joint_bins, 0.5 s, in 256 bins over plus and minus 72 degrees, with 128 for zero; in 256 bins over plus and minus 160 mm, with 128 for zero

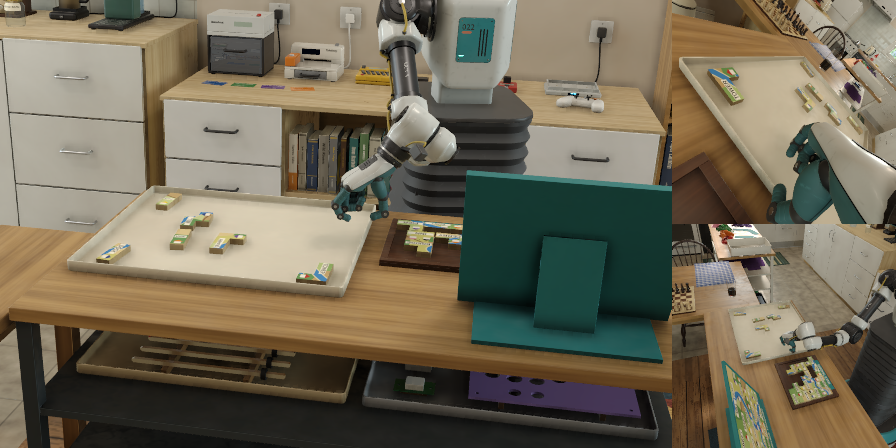R joints 41 -3 72 -41 -101 74, 569 -309 53, 0 -1 -100, 13 -99 1, 23, tips 16 20 106, 16 74 108, 6 43 74, -10 40 66, -22 39 60. Torso joints 282. Base. Camera 2327 -493 708, -93 7 -35, 7 100 3

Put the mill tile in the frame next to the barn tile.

128 128 128 128 128 128 61 128 128 128 128 128 128 128 128 128 128 128 128 128 128 128 128 113 37 115
